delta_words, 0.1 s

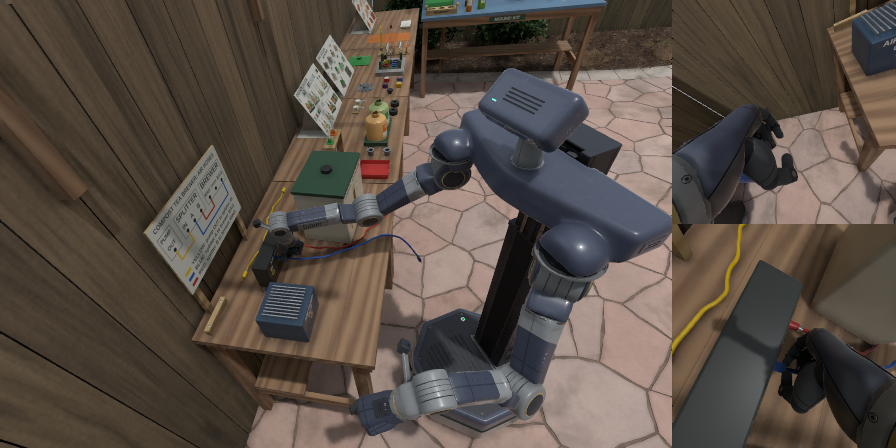R -334 1021 845, -26 90 -33, 30 41 86, 0, tips 13 39 105, 18 57 109, 6 45 62, -10 43 56, -22 42 51. L -32 901 267, -3 98 17, 99 0 14, 15, tips 17 -26 107, 17 -68 108, 6 -43 74, -10 -40 66, -21 -39 60. Base. Camera 1868, -10 71 70, 99 14 0

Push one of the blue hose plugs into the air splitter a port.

R left 15 up 7 ccw 1 tipleft 2t508521485i505475481m500500500r500500500l500500500 L left 2 down 1 tipaway 0 open 1t500500500i500500500m500500500r500500500l501500499
